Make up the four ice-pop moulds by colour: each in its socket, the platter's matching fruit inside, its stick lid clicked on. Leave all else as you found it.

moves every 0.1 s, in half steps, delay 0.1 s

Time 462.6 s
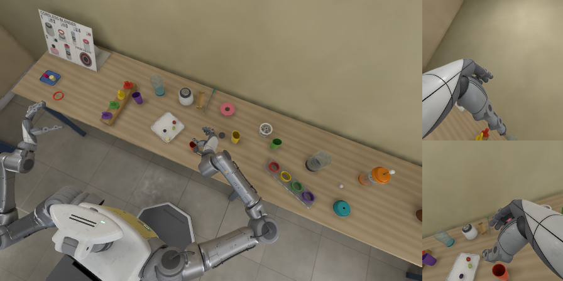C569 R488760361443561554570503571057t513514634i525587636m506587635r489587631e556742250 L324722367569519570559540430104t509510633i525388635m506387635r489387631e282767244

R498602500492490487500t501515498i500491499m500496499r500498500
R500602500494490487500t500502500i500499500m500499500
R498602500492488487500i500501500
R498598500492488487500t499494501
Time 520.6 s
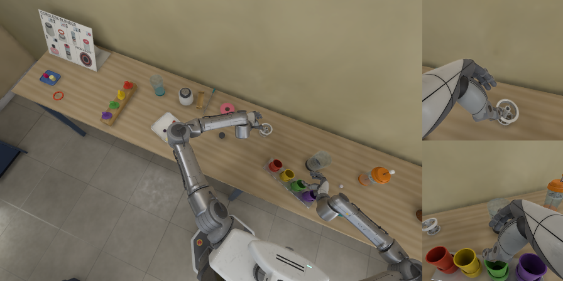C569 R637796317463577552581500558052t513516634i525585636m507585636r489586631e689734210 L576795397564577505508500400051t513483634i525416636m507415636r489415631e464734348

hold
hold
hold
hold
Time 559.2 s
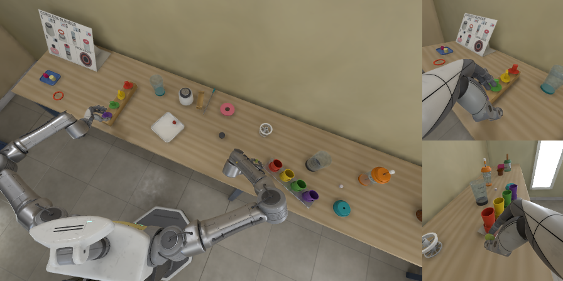C569 R572806339531575558588500453006t516534634i517565636m507547574r489544566e559709268 L347795408553577536557500418051t513483634i525416636m507415636r489415631e275734309

R598484453500514498500
R598484453500514498500
R596484452500512500500e508488459
R596488452500512500500e505488466
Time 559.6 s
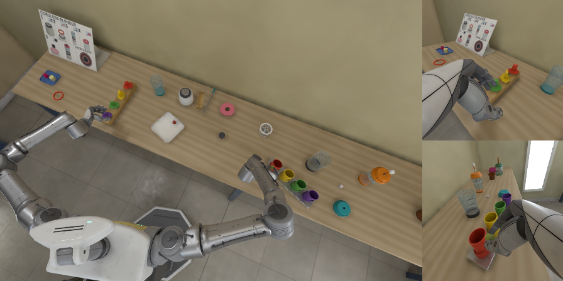C569 R593803329537575555583499445006t516534634i517565636m507547574r489544566e562706256 L347795408553577536557500418051t513483634i525416636m507415636r489415631e275734309

R598490453500512500500e504494474
R596494452500512500500e503500478
R596498452500514498500e502502486
R592510454502512498500
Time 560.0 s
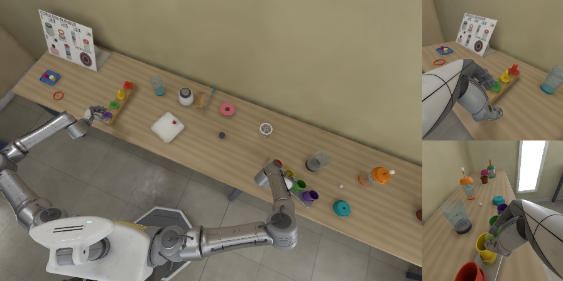C569 R616801317541575551578500437006t516534634i517565636m507547574r489544566e563704248 L347795408553577536557500418051t513483634i525416636m507415636r489415631e275734309

R585520459500512500500
R561532469500510500500
R533540481
R512536490500504498500
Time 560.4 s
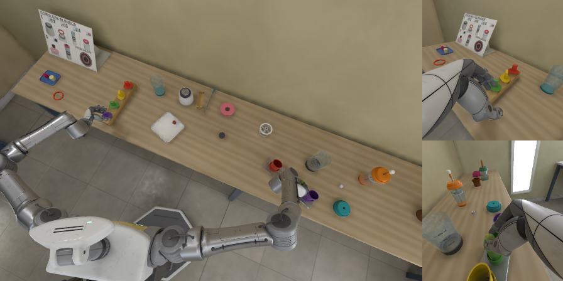C569 R632807309545575548573500431006t516534634i517565636m507547574r489544566e563709250 L347795408553577536557500418051t513483634i525416636m507415636r489415631e275734309

R501526496t502504499r500500499
R496512497t502504499
R496502497500500500500t502504499
Rt502504499
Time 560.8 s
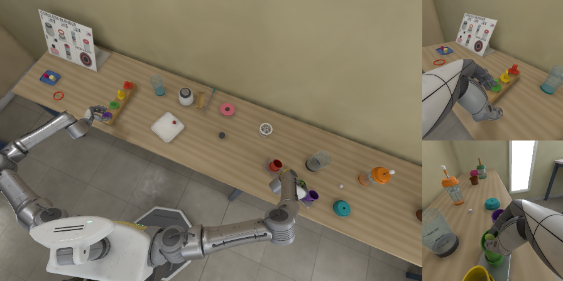C569 R633812309546575548572500430006t516534634i517565636m507547574r489544565e563712253 L347795408553577536557500418051t513483634i525416636m507415636r489415631e275734309

Rt502504499
Rt502504499
Rt502504499
Rt502504499
R496496499t502504499
Rt502504499
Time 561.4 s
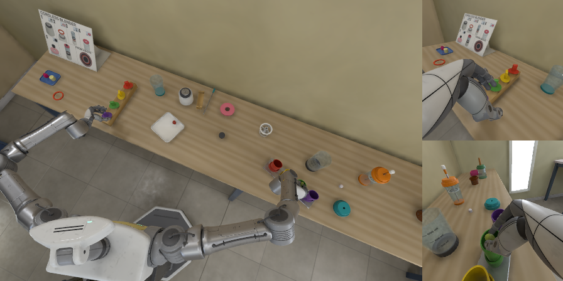C569 R633812309546575548572500431006t516534634i517565636m507547574r489544565e563712253 L347795408553577536557500418051t513483634i525416636m507415636r489415631e275734309

Rt502504499
Rt502504499
Rt502504499
Rt501502500i500498500
Rt500500501i500499500
Rt500499500i500501500
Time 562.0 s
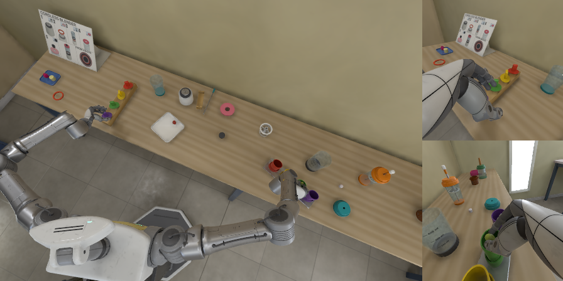C569 R633812309546575548572500431007t516534634i517566636m507547574r489544565e563712253 L347795408553577536557500418051t513483634i525416636m507415636r489415631e275734309

hold
Rt500499499i500502499
Ri500502500
Rt500499500
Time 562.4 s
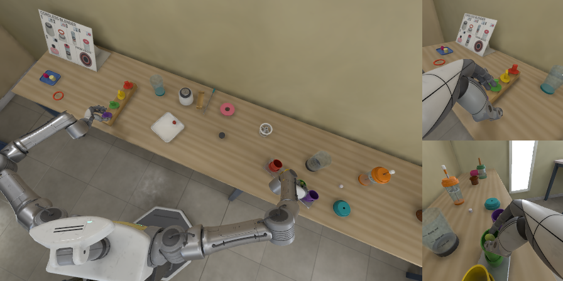C569 R633812309546575548572500431009t516532634i517567635m507547574r489544565e563712253 L347795408553577536557500418051t513483634i525416636m507415636r489415631e275734309

Rt500499500
R488486500500498500500
R471464506500494500500i500501500m500500501r500500501
R444458509500490500500
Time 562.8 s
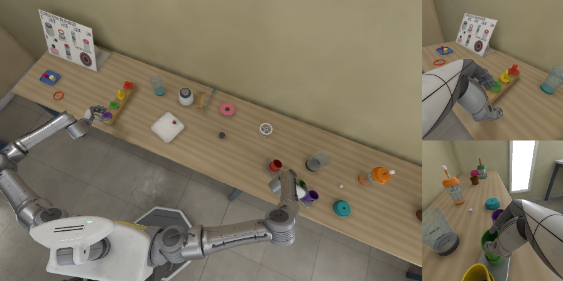C569 R631810309546575548573500431010t515531634i517568636m507547574r489544565e563711252 L348795408553577536557500418051t513483634i525416636m507415636r489415631e275734309

R413470515500488500500i499501499m500500502r500499503
R393486522500484500500t500501500m500500502r500499504
R387498525500484500500m500500502r500499504e497490508
R387504523500484500500m500500502r500500503e495492519
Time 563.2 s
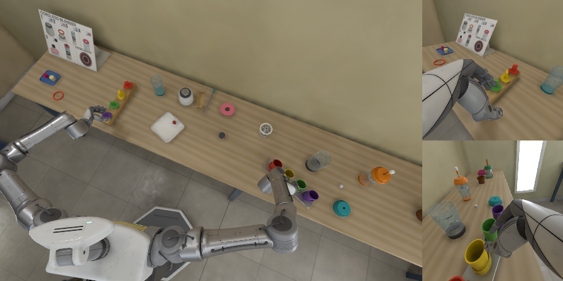C569 R613805314541575552579500439010t515532634i517569635m507547576r489543569e563706247 L347795407553577536557500418051t513483634i525416636m507415636r489415631e275734309

R387504523500482502500m500500502e497500522
R387506523500482502500m500500502
R387508521500484500500m499500502
R387510523500484500500m499500502
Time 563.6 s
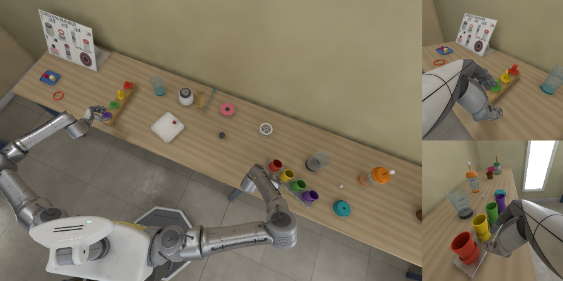C569 R589806320534575556586500449010t516532634i516569635m507547578r489543571e562705250 L347795408553577536557500418051t513483634i525416636m507415636r489415631e275733309

R387510525500482500500
R389510523500482500500m500500501e489516555
R389508521500484502500e484518562
R389508521498484502500e482522566
